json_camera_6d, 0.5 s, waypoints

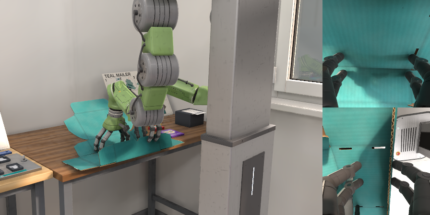R -62 124 1609, -7 99 16, 67 16 -73, 54, tips 18 -34 146, 18 36 147, -18 35 147, -18 -34 146. L -209 168 1609, -14 92 37, -75 14 -65, 117, tips 19 66 146, 18 -67 147, -18 -66 147, -18 66 146. Base. Camera 1324, 2 -98 -21
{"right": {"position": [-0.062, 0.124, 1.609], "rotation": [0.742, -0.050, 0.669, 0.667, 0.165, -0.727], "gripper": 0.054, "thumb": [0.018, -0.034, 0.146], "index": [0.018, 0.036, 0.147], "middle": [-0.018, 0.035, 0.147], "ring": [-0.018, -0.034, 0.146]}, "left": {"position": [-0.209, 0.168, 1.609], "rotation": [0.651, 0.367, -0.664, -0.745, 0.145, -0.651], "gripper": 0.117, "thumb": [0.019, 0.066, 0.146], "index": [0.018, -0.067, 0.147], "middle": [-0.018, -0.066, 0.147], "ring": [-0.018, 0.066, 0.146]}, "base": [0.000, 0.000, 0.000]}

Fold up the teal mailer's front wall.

{"right": {"position": [-0.078, 0.130, 1.628], "rotation": [0.744, -0.051, 0.666, 0.664, 0.169, -0.728], "gripper": 0.047, "thumb": [0.019, -0.034, 0.146], "index": [0.018, 0.029, 0.146], "middle": [-0.018, 0.026, 0.145], "ring": [-0.018, -0.034, 0.147]}, "left": {"position": [-0.208, 0.177, 1.608], "rotation": [0.644, 0.369, -0.670, -0.749, 0.127, -0.650], "gripper": 0.114, "thumb": [0.019, 0.065, 0.147], "index": [0.018, -0.065, 0.147], "middle": [-0.018, -0.066, 0.146], "ring": [-0.018, 0.066, 0.146]}, "base": [0.000, 0.000, 0.000]}
